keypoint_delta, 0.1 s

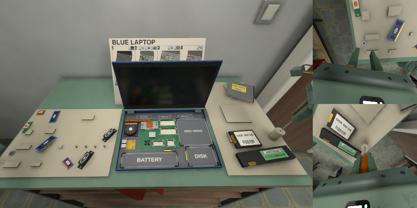R 468 360 280, 1 100 0, 54 0 84, 16. L -535 425 205, 0 100 0, 96 0 -28, 32. Base. Head -1 47. Camera 508, 0 73 68, 100 0 0

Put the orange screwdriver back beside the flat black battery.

R500507499503500503498500496 L500500500 B500500500 E499500
